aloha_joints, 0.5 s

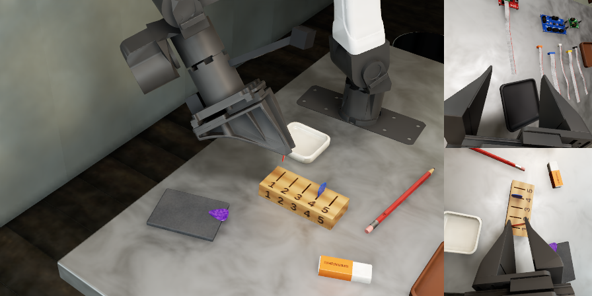R joints -36 13 118 70 54 26, 285 -320 779, 11 64 -76, 91 25 34, 21. L joints -51 -7 135 57 41 109, 318 373 813, 55 -52 -65, -41 -85 33, 75. Camera 870 -51 1275, -66 -42 -62, -55 84 2
[-0.896, -0.120, 2.358, 0.992, 0.713, 1.899, 1.00, -0.625, 0.222, 2.062, 1.223, 0.946, 0.448, 0.28]

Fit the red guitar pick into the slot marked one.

[-0.896, -0.120, 2.358, 0.992, 0.713, 1.899, 1.00, -0.680, 0.315, 2.085, 1.245, 0.909, 0.715, 0.25]
